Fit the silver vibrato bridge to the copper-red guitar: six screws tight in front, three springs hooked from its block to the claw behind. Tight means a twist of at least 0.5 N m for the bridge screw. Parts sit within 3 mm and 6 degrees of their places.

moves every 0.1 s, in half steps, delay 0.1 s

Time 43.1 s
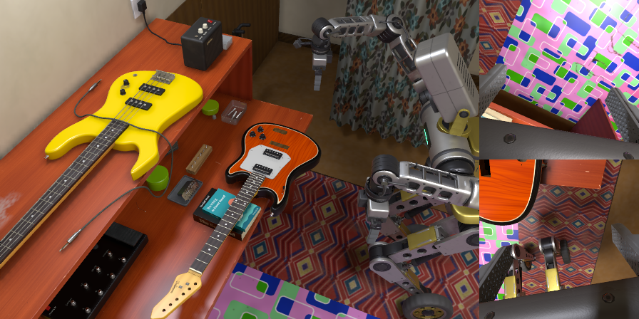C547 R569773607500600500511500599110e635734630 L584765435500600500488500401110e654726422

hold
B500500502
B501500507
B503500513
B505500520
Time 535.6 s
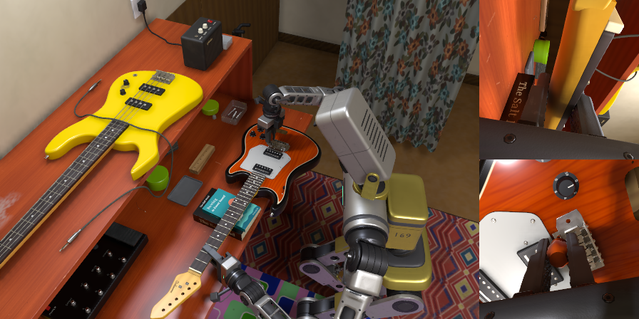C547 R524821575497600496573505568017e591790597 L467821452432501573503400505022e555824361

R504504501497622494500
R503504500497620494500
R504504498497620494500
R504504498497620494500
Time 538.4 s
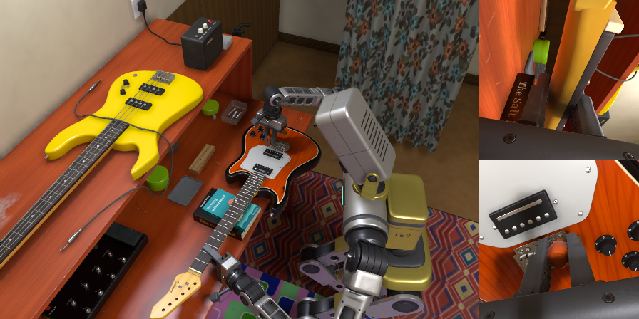C547 R524821573497600495419500559018e590791597 L467821452432501573503400505022e555824361

R437458450512462528500e446496491
R411482429520446537500
R402492421532438543500
R406492422541438544500
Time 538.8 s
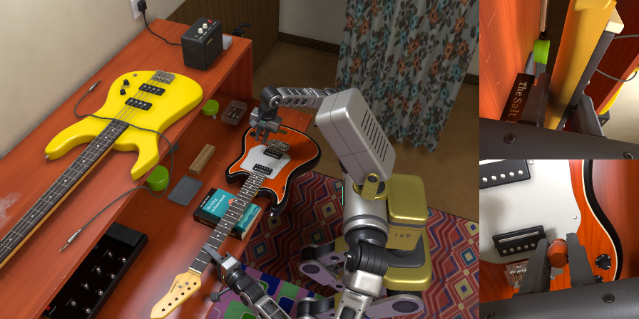C547 R512813563479598501409480535018e579791595 L467821452432501573503400505022e555824361

R419492434548442539500
R433494446552446532500
R440496453559446527500
R441500454565444521500
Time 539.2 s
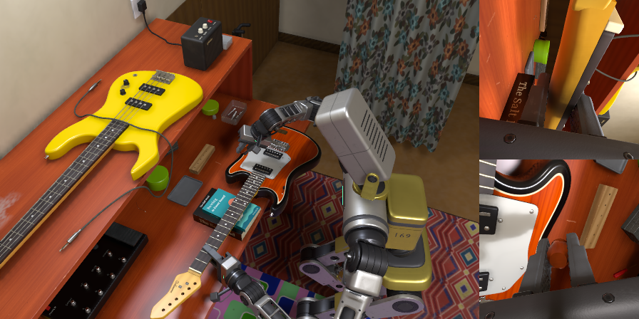C547 R494811548449584518414452482018e565795588 L467821452432501573503400505022e555824361

R442504460564440513500
R441510467563436506500
R439516474552434499500
R438522479544432494500
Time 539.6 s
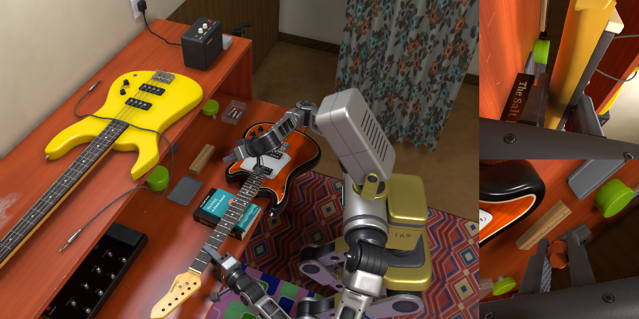C547 R483811540432568527436462433018e557796584 L467821452432501573503400505022e555824361

R431528480536426493500
R424532479529420492500
R424532482519420491500
R429530483512424492500
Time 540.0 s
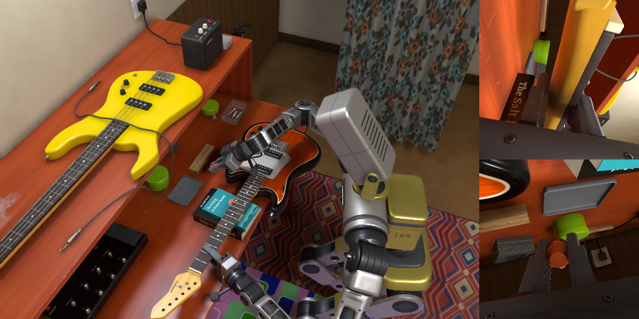C547 R469816535424564509482491402018e556794584 L467821452432501573503400505022e555824361

R434528486506430497500
R441524487500438500500
R444522490499442501500
R446520491497446503500
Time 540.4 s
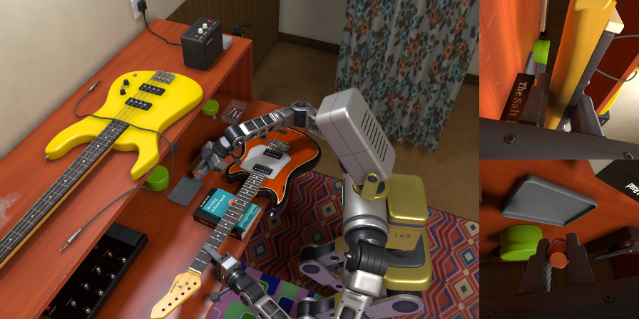C547 R454823531432569474536501407018e552794580 L467821452432501573503400505022e555824361

R450518492496450504500
R463514493496460504500
R483508495497478503500
R494502500
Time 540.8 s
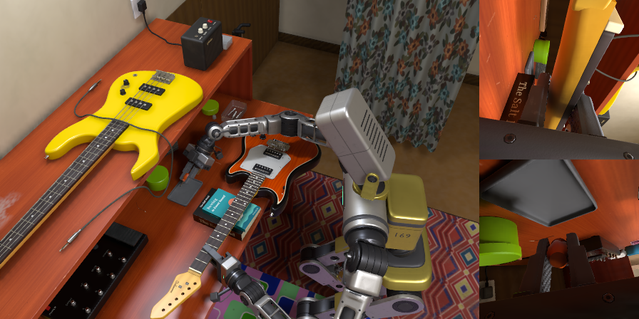C547 R443827528446566448569500428018e542797569 L467821452432501573503400505022e555824361

hold
hold
R497524503
R495546509
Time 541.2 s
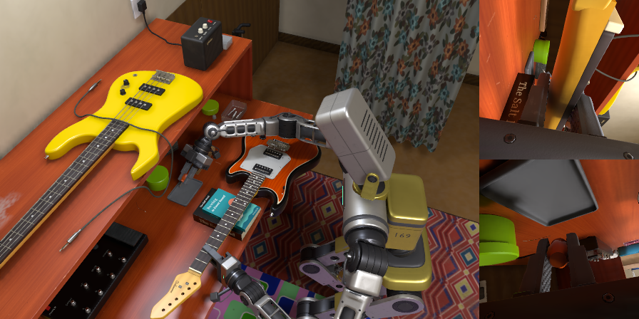C547 R441827528449566445573500432018e541797568 L467821452432501573503400505022e555824361

R495548506
R497534503
R500520500
hold
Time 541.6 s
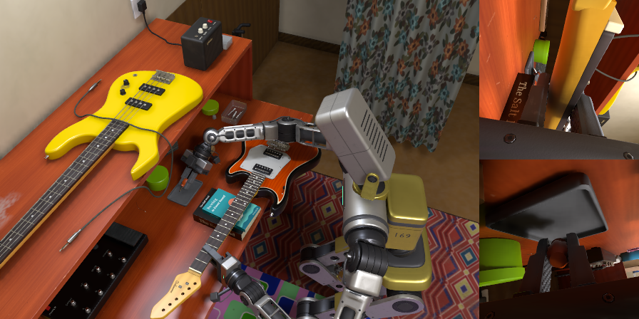C547 R440836529449566445573500432018e540800566 L467821452432501573503400505022e555824361

hold
hold
R500504500
R500506500
R500508500
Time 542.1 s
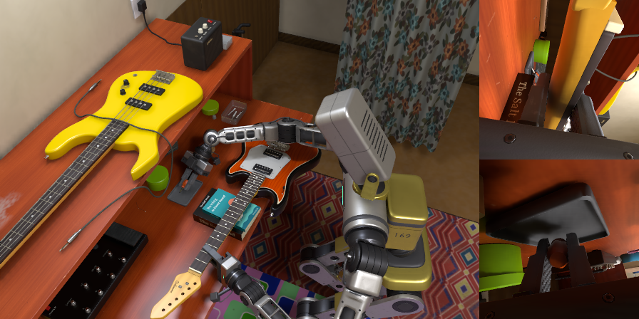C547 R441838529449566445573500432018e541801566 L467821452432501573503400505022e555824361

R499508499
R499508499
R500508500
hold
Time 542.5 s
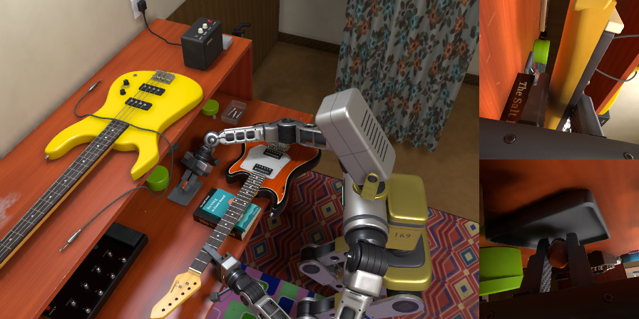C547 R440838529448565445573500432018e541801566 L467821452432501573503400505022e555824361

hold
R500502500500500500500
hold
hold
hold
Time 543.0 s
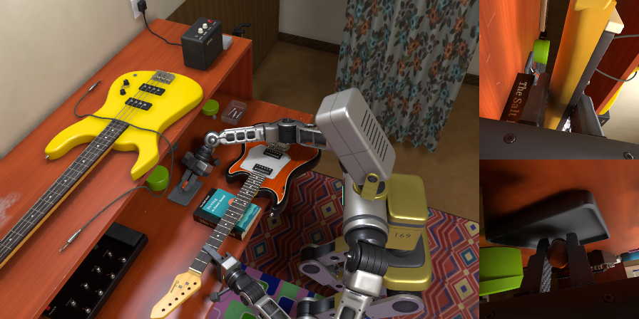C547 R440838529448564444573500432018e541802566 L467821452432501573503400505022e555824361

R499502499501500499510
hold
hold
hold
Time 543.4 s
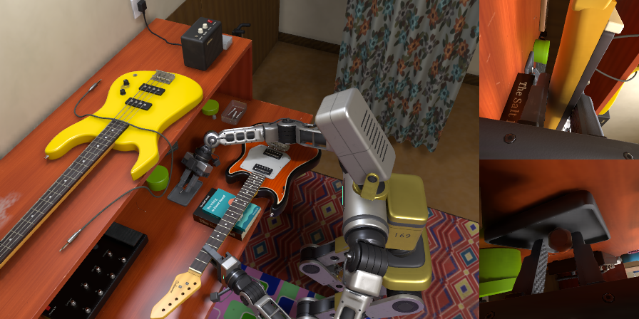C547 R440839529448565445573500432028e541802566 L467821452432501573503400505022e555824361

hold
hold
R501498501
R506496505
R512490514501500499500
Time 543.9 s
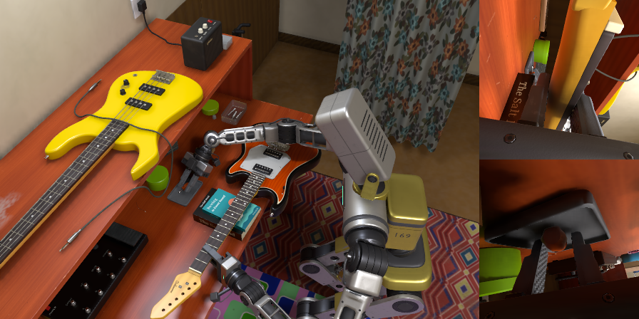C547 R440838529448565445573500432028e541802566 L467821452432501573503400505022e555824361

R519472520
R522454526
R522450523
R516458515
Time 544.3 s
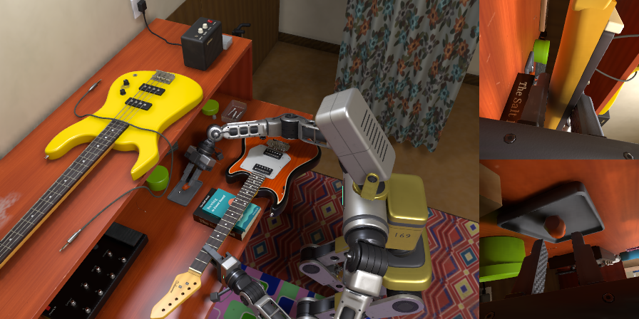C547 R444832533448566445573500432028e544799571 L467821452432501573503400505022e555824361

R507478507
R501496501
R499502501500500500500
hold
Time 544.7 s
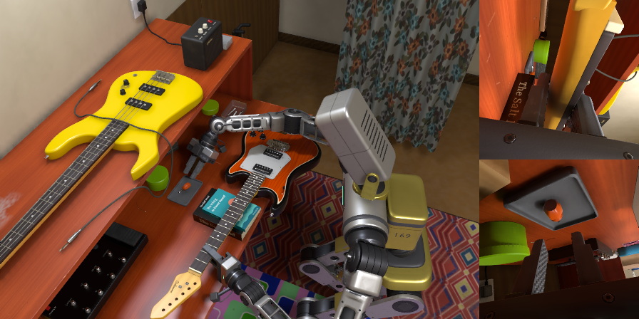C547 R446827535448566445573500432028e546797574 L467821452432501573503400505022e555824361

hold
hold
R499502499
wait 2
R524496506493512496540
R551488512481526491540
R582480521471538487526
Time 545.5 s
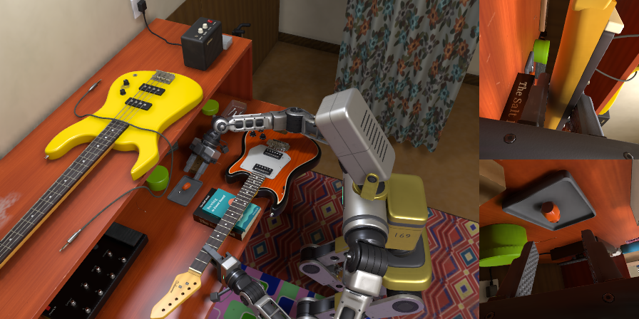C547 R450826536446565446568496427064e548797576 L467821452432501573503400505022e555825361

R602472525464546483500
R613470531464548480500
R613470533465544482500
R613470539468538482500
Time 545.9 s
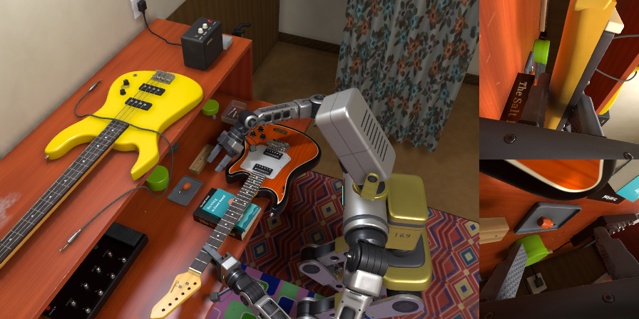C547 R472820542436559451538469413075e572795592 L467821452432501573503400505022e555824361

R609468544472532483500
R601470544477526487500
R595474544481520488500
R597472551482516487500
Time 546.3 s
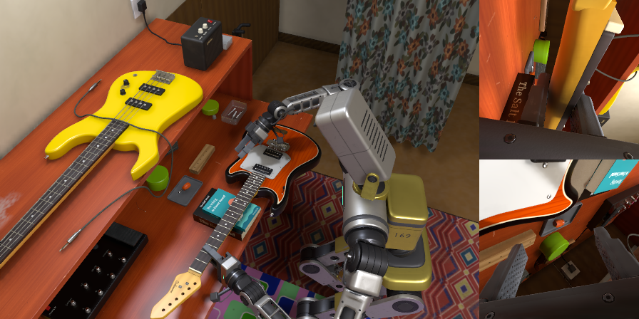C547 R496814552431557455513449415075e599782598 L467821452432501573503400505022e555824361

R603470557482516487500e616434471
R604470561485514486500
R604472561487510488500
R605476564485508489500
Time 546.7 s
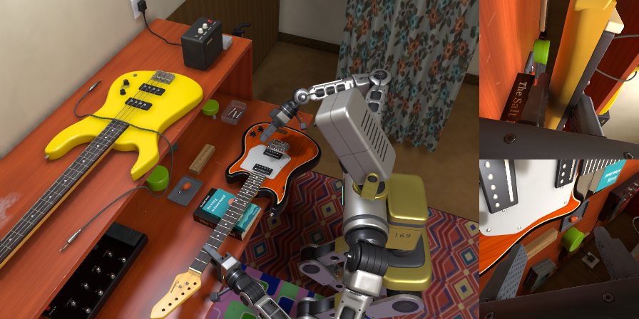C547 R518808564432559456498439421075e624768592 L467821452432501573503400505022e555824361

R603478565486506492500
R605484566486506492500
R605490564486504492500e560506452
R599496561483504495500e548514460
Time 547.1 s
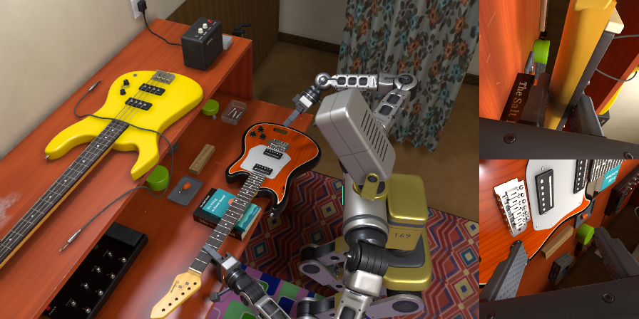C547 R538804576433558454490432428075e643764580 L467821452432501573503400505022e555824361

R593506556480504498500
R593524550473506503500
R591542543464508507500
R579566526452510513500
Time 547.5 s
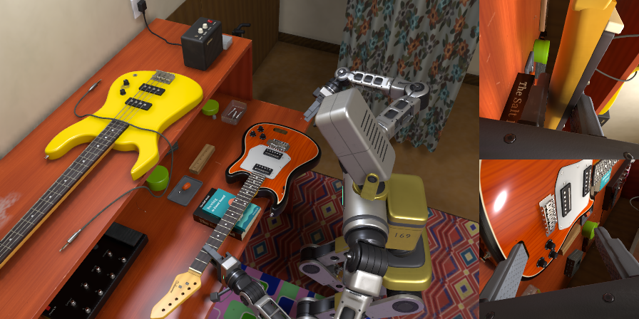C547 R562807589431549447486419443075e653768572 L467821452432501573503400505022e555824361

R563584509446512518500
R545596492441512519500e500582503 Le500502503
R530600482443512521500
R516584480453508519500
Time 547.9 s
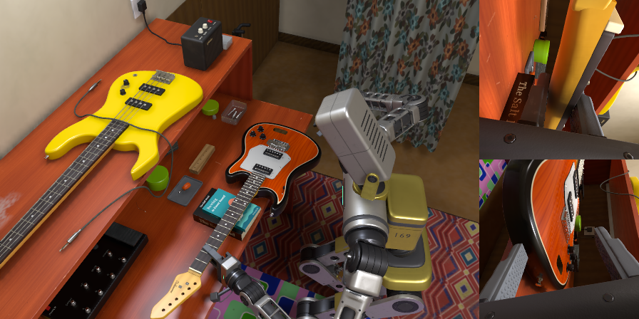C547 R574826590421514440495402483075e655781571 L467821452432501573503400505022e555825361

R511560483467504513500
R504532490482502505500
hold
hold
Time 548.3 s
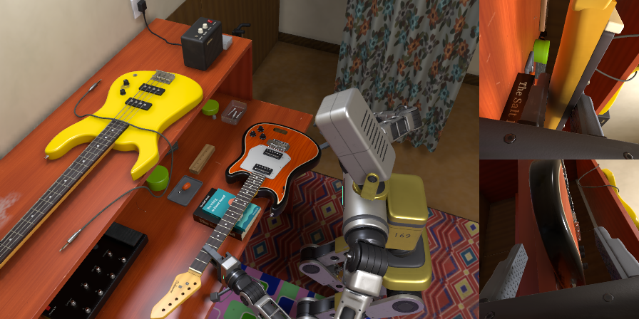C547 R576836587419494442504400505075e652795572 L467821452432501573503400505022e555825361

R500500500
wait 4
R500500500
hold
hold
R487498491
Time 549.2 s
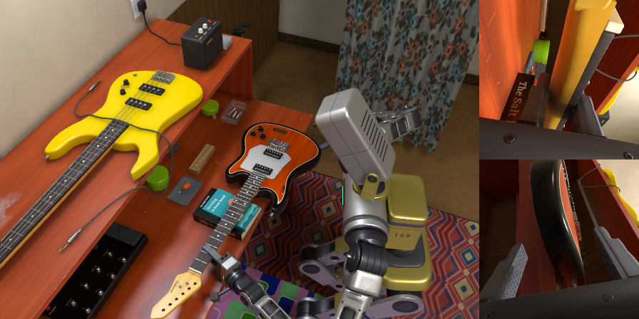C547 R576836587419495442503400504075e652794572 L467821452432501573503400505022e555825361

R472496480
R461496472
R456498468
R458498469
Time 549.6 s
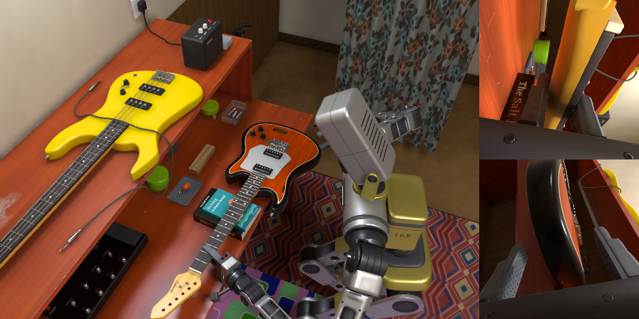C547 R571836584419495442503400505075e652794572 L467821452432501573503400505022e555825361

R462498473
R471498481
R480498487
R487500491
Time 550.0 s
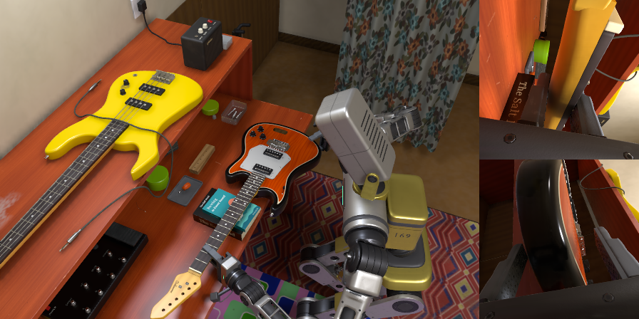C547 R563835578419495442503400505075e652795572 L467821452432501573503400505022e555825361

R491500495
R497500497
hold
hold
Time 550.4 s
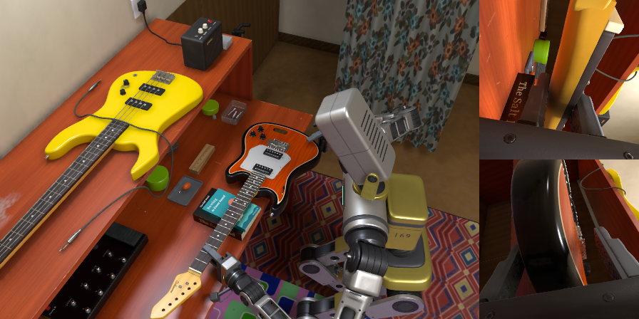C547 R561835576419495442503400505075e651795573 L467821452432501573503400505022e555825361

R500500500500500500460
R500502500499500499460
R499502501499500499460
R499498501500500500490
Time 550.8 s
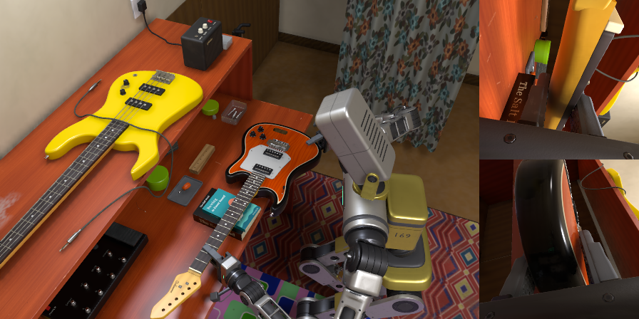C547 R561836576419495442503400505044e651795573 L467821452432502573503400505022e555824361

R499498501500500500490
R499498501501500499490
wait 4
R499496501499500499500 L500494500500500500500
R497490500496500499500 L500482500497500500500
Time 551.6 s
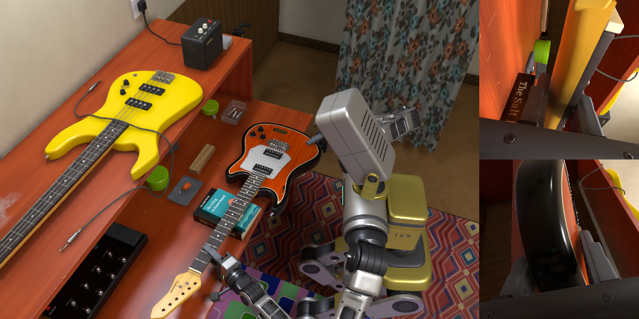C547 R561836576419494442503400505044e651795573 L467821452432502573503400506022e555825361

R494470497492500488500 L494476497493500490500
R490446496488500478500e510450501 L488472495489500479500
R487436493488498472500e511438500 L487476491489498474500
R487432493486498471500 L487480491489498474500e466460490
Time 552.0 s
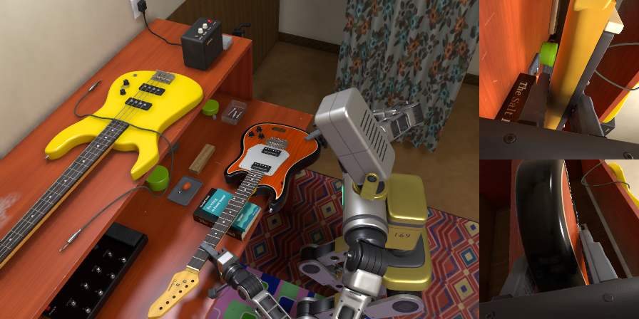C547 R560828576419501441491401511044e653790573 L465818451432515572491401511022e552822360

R484432496487500469500 L486484492490500472500
R481430497486500468500 L486484492489500471500
R482436499487500469500 L487486493490500472500
R482442499486500471500 L488490495489500474500
